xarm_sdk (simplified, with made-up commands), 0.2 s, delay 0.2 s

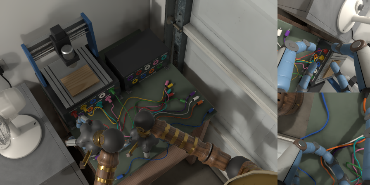R 620 -144 833, 1 1 -100, 89 -45 0, 0, tips 0 -6 163, 131 0 170, 0 9 163, -129 -1 171. L 737 76 1055, 61 20 -76, 10 94 33, 62, tips 0 41 179, 41 0 179, 0 -41 179, -40 0 179. Base. Camera 158 167 2301, 42 -27 -87, -58 -81 -3
right.set_servo_cartesian([620.3, -144.2, 833.4, 179.9, -0.6, 63.3])
right.set_gripper_position(0)
right.move_thumb(0.0, -6.2, 163.4)
right.move_index(130.9, -0.2, 169.7)
right.move_middle(0.2, 9.1, 163.5)
right.move_ring(-129.4, -0.6, 170.8)
left.set_servo_cartesian([737.2, 76.0, 1055.2, 156.6, 33.8, 160.2])
left.set_gripper_position(270)
left.move_thumb(0.0, 41.0, 179.0)
left.move_index(40.9, 0.4, 178.6)
left.move_middle(0.1, -40.6, 178.5)
left.move_ring(-40.4, -0.1, 178.8)
base.move(0.0, 0.0, 0.0)

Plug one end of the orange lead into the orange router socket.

right.set_servo_cartesian([629.9, -162.8, 907.2, 179.7, -5.1, 62.1])
right.move_thumb(0.0, 1.0, 156.9)
right.move_index(121.3, -0.2, 175.0)
right.move_middle(0.2, -4.1, 153.1)
right.move_ring(-129.7, -0.2, 170.6)
left.set_servo_cartesian([736.9, 76.1, 1055.6, 156.6, 33.8, 160.2])
left.set_gripper_position(272)
left.move_index(40.1, 0.3, 178.8)
left.move_middle(0.0, -40.2, 178.7)
left.move_ring(-40.0, -0.1, 178.9)
base.move(0.1, 0.0, 0.0)
